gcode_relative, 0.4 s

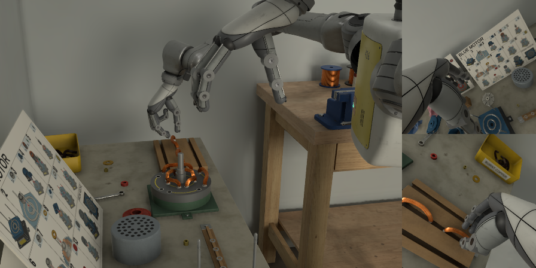R 621 -290 75, -34 -13 -93, 87 33 -36, 16, tips 16 34 135, 25 67 135, 7 67 135, -11 43 71. L 368 349 375, 0 0 -100, -92 -39 0, 104, tips 9 10 133, 25 -112 135, 6 -113 135, -11 -113 131. Base. Camera 321 1020 566, 15 -92 -35, -99 -16 0

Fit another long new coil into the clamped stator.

T1 G91 G1 X0.8 Y-0.3 Z-9.8 A0.0 B0.0 C0.0 S16.3
